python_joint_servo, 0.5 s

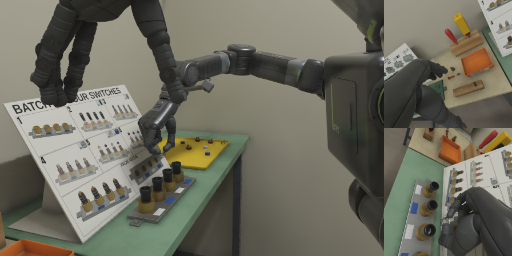R joints 112 38 -104 103 97 -46 6, 506 -58 106, 0 0 -100, 53 85 0, 5, tips 18 32 107, 18 59 108, 6 45 62, -10 42 56, -22 42 51. L joints 108 71 -56 107 85 -101 33, 440 370 310, 0 0 -100, -100 0 0, 96, tips 15 12 123, 21 -106 124, 4 -106 125, -13 -107 122, -28 -104 102. Torso joints 215. Base. Camera 324 672 343, 13 -97 -22, -99 -13 -2
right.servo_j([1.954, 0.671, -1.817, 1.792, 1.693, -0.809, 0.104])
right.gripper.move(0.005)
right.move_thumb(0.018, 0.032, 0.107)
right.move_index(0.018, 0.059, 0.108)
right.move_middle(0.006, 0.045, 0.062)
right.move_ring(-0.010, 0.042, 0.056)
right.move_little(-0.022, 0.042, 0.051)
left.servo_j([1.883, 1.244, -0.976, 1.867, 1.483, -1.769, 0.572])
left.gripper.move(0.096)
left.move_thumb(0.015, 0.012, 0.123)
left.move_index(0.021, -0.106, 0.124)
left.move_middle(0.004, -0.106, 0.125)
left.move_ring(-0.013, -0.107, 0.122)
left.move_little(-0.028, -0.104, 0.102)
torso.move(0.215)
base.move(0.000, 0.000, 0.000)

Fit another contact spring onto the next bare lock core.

right.servo_j([1.903, 0.525, -1.850, 1.744, 1.575, -0.739, 0.246])
right.gripper.move(0.000)
right.move_thumb(0.018, 0.034, 0.104)
right.move_index(0.019, 0.052, 0.106)
right.move_ring(-0.011, 0.042, 0.056)
left.servo_j([1.883, 1.244, -0.975, 1.869, 1.483, -1.770, 0.575])
base.move(0.000, 0.000, 0.001)
